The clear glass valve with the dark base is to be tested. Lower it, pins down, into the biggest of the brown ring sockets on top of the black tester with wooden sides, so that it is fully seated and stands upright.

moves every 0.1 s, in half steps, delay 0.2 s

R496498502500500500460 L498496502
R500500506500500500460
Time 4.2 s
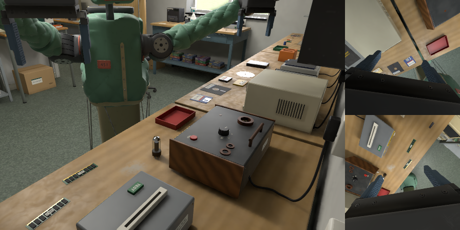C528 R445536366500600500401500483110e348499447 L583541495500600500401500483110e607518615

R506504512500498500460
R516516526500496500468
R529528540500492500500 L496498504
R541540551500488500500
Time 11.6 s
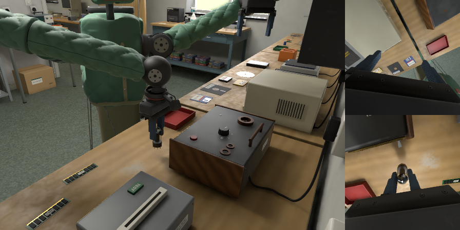C528 R492607418500600500442500419028e369523433 L583541495500600500401500483110e607518615

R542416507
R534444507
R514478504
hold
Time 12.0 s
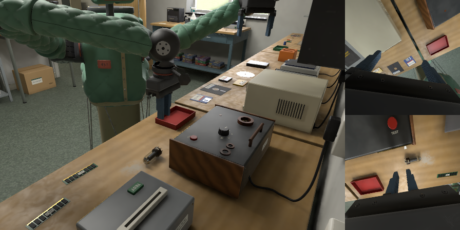C528 R499589419500600500442500419021e374515437 L583541495500600500401500483110e607518615

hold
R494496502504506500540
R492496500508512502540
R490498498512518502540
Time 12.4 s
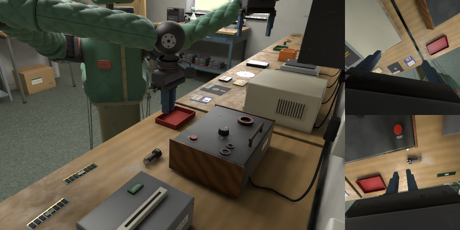C528 R500587419500600500442500419021e376515437 L583541495500600500401500483110e607517615

R486500496516522502520 L498498502
R480500492520528502500
R476498490522530502500
R476500490522532504500e500524490
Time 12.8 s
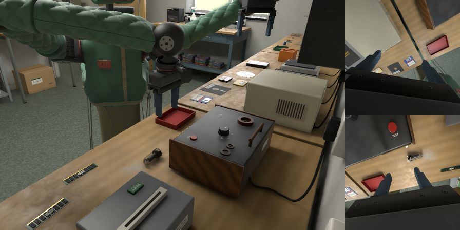C528 R499587418499599511430507429066e374518436 L583541495500600500401500483110e607518615

R478502490522532504500e500524490
R480506490522532504500e498530488
R478508488522532502500e494536486
R480510490522530502500e492534488
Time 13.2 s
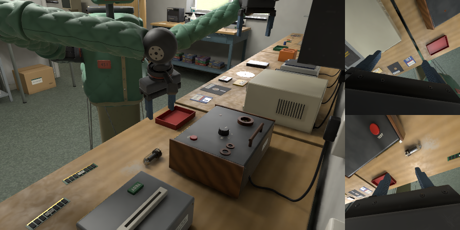C528 R494587416501597525417514446066e372521434 L583541495500600500401500483110e607518615

R480512490522532504500
R484514492522532504500
R486516494522532502500
R488518496522530502500
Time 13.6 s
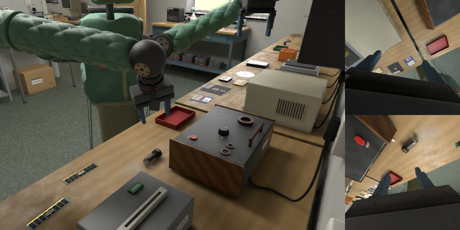C528 R491590413506591540406519471066e367526432 L583541495500600500401500483110e607518615

R488520496522532504500
R492520498522530504500e496536490
R494522498522530502500e496536490
R496522500522532502500e492538490
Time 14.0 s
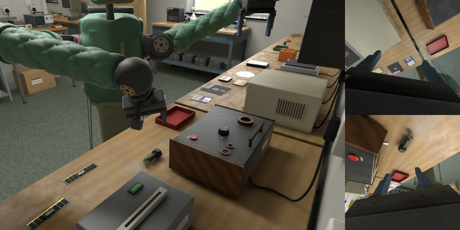C528 R488595412515584552402520497066e362533430 L583541495500600500401500483110e607518615

R496522500522532502500e490540490
R498522500522532502500e488538492
R500524502522532504500
R502524504522532504500
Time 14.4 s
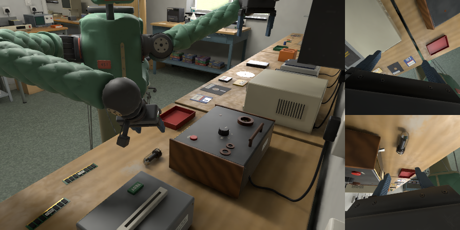C528 R488600411527575561404516523066e358539429 L583541495500600500401500483110e607518615

R502522502522530502500
R502518502520528502500
R502518502518526502500
R500512502514522502500e496522496
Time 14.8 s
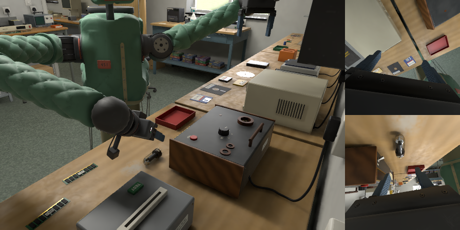C528 R489606411541565564412508547066e352546428 L583541495500600500401500483110e607518615

R500508502510514500500e500514498
R500504502506508500500e510514496
hold
hold
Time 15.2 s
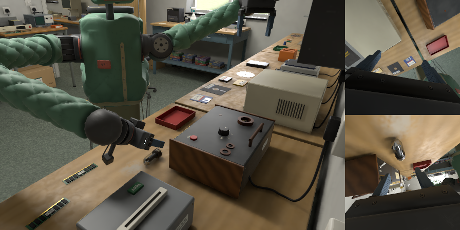C528 R489609411550558564421501561066e349550428 L583541495500600500401500483110e607518615

hold
hold
R498498502
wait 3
R496508502
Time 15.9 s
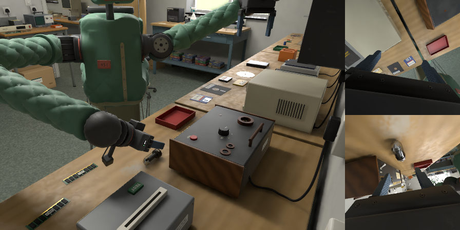C528 R489610411551558564422500562066e348550428 L583541495500600500401500483110e607518615

R496522502
R494538500
R494548500
R494548500e514536494
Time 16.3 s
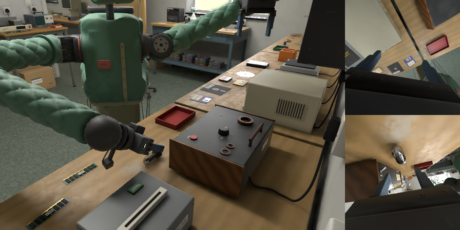C528 R489614411551558564422500562066e348552428 L583541495500600500401500483110e607518615

R496538502e514526496
R498524502e516520496
R500512502e512516498
R498502502e510514498
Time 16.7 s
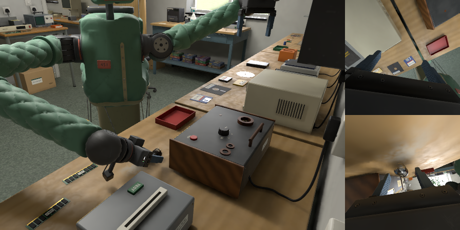C528 R488624411551558564422500562066e349557427 L583541495500600500401500483110e607518615

Re512508498
hold
hold
hold
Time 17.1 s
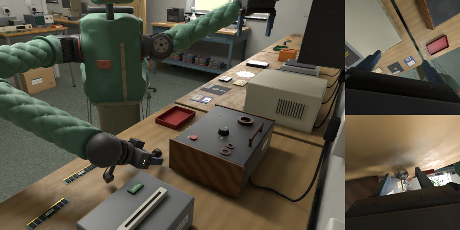C528 R488625411551558564422500562066e349558427 L583541495500600500401500483110e607518615

R498498502500502498460
R498498502500502498460
R498496502500500500460
R498496502500498500466
hold
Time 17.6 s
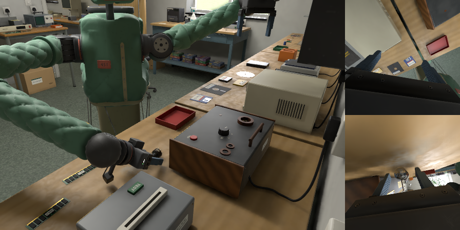C528 R489625411552557564422500563056e348559427 L583541495500600500401500483110e607518615

hold
R498494500
R498488500500500500494
R498478502
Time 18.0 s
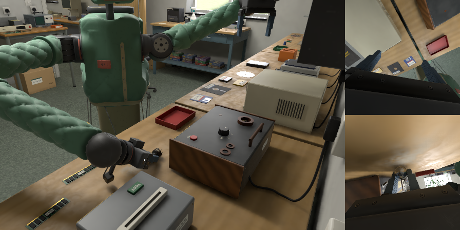C528 R489625411551557564422500562026e349559427 L583541495500600500401500483110e607518615

R498468502498500500500
R498456502496498500500
R498444502494496498500e512472502
R496438502490494498500e510462504
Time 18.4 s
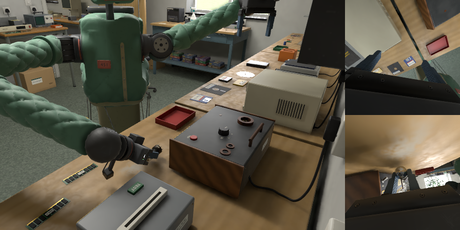C528 R489620411551558564422501562026e348557427 L583541495500600500401500483110e607518615

R496432502486490498500e514460504
R496430500482486498500e520460504
R498430500478484496500e520458506
R500430500474482496500e520454508
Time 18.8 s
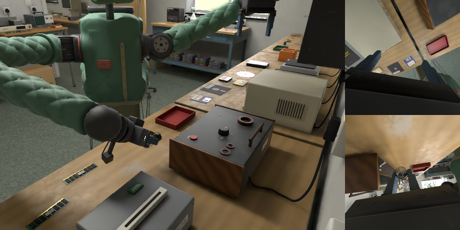C528 R488605411547564561417508556026e348545429 L583541495500600500401500483110e607518615

R504432502472480496500e526454508
R510438504470478497500e532456507
R516442504470478495500e536460507
R524444506468478495500
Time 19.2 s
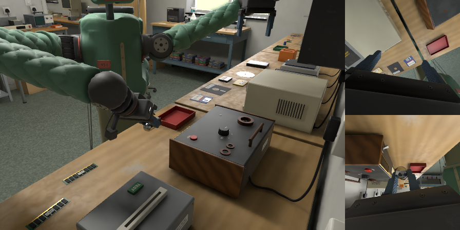C528 R489593411541573555411519542026e350536431 L583541495500600500401500483110e607518615

R532454509470478497500
R542462511470478497500
R550470513468478495500
R554480515468478495500e562474507
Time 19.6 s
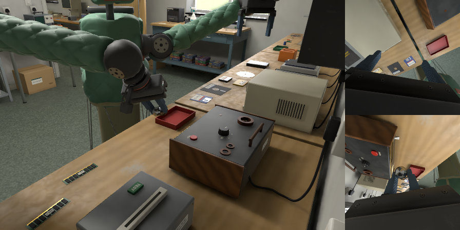C528 R496582412536583543407529521026e356526433 L583541495500600500401500483110e607518615

R558486517470478495500e566474509
R560490517470480495500
R560496517468480495500
R562496517468478495500
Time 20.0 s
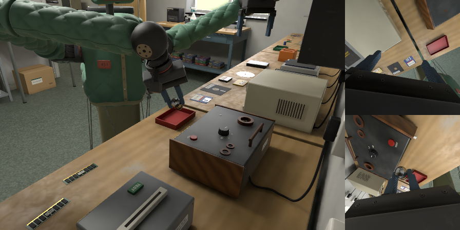C528 R509579415533590529406535498026e367519435 L583541495500600500401500483110e607518615

R562498517468478495500e570484513
R562498517468478497500e570484515
R564496519468478497500e570488515
R562496517470480495500e568490515
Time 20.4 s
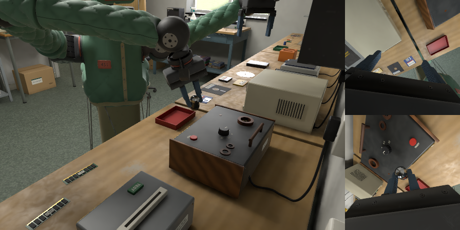C528 R523579418533594512410535474026e379514438 L583541495500600500401500483110e607518615

R562496515470478495500e566490517
R562494515470478495500
R564494517468478495500
R564496517468480495500
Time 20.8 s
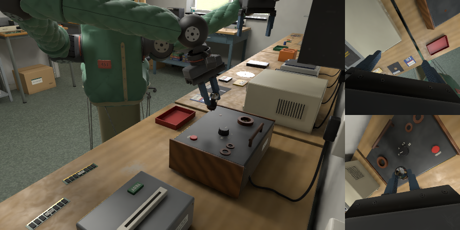C528 R537579421535594496417529452026e391509442 L583541495500600500401500483110e607517615

R564498517468478495500
R560502517470478495500e566496525
R556506515470480495500e562496525
R550508515472482494500e558504519
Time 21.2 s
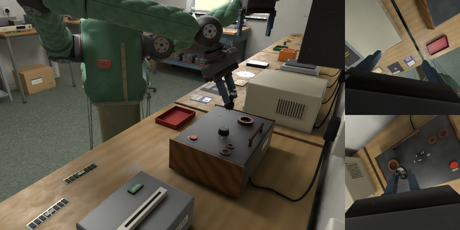C528 R553580425541589479429517432026e406505448 L583541495500600500401500483110e607517615

R542512513476482496500e550508515
R532514509480484496500
R522514508484488496500
R510512504488492498500
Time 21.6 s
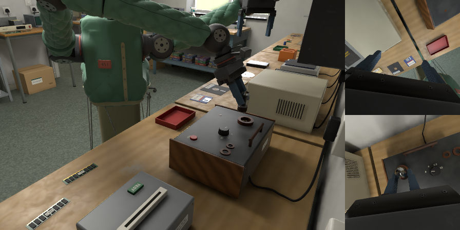C528 R563582427546584470438506422026e413503452 L583541495500600500401500483110e607517615

R504510502492496498500
R500504504
R498500504
R498498502
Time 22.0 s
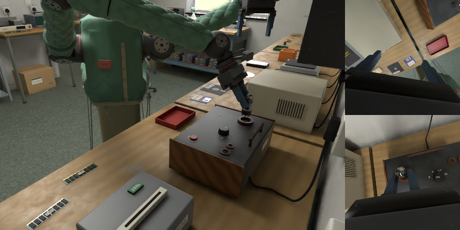C528 R565585428549580466442501418026e417503454 L583541495500600500401500483110e607517615

hold
hold
R496496502498500500500
hold
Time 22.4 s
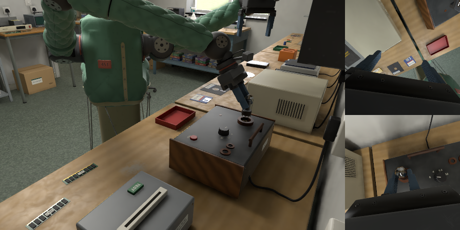C528 R566586428549580466442501418026e417503454 L583541495500600500401500483110e607517615

hold
hold
R498498500
R500500500
R500502500
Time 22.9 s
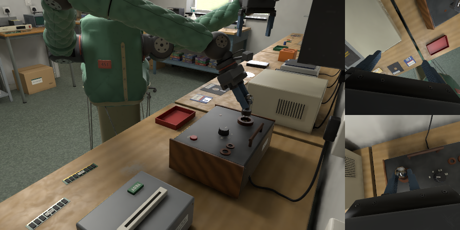C528 R565586428549580465442500418026e417503454 L583541495500600500401500483110e607517615

R498504500
R496506502
R496506502
R496506502
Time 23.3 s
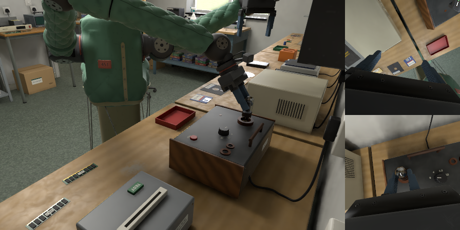C528 R566587427549580466442500418026e418503454 L583541495500600500401500483110e607517615

R498508502
R498508502
R498506502
R496506502
